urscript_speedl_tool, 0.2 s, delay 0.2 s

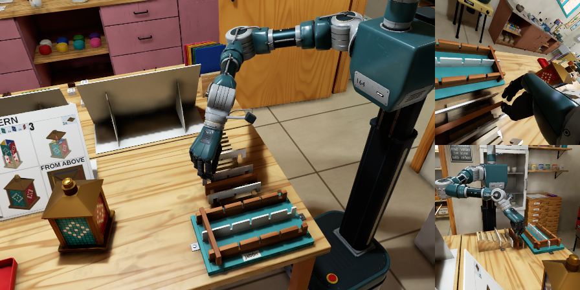R -38 745 758, 2 100 -2, -49 -1 -87, 8, tips 15 36 123, 23 60 125, 6 59 124, -10 40 66, -21 39 59. Base. Camera 849, -2 64 76, 100 3 0

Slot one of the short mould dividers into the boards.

speedl(in_tool([-0.035, -0.156, -0.012, 0.04, -0.04, -1.02]), a=5)
rq_move(223)
set_thumb([0.000, 0.000, 0.000])
set_index([0.000, 0.000, 0.000])
set_middle([0.000, 0.000, 0.000])
set_ring([0.000, 0.000, 0.000])
set_little([0.000, 0.000, 0.000])
set_base([0.000, 0.000, 0.00])
